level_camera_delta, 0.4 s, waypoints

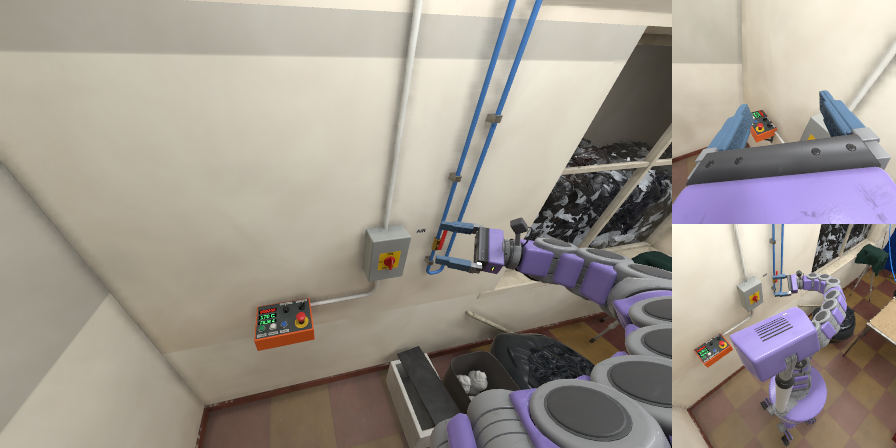R 275 355 452, -90 9 42, 35 -38 85, 94. Base. Camera 1817, 0 55 83, 100 0 0

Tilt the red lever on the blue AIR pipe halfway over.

R500500499500500500500 B518516502
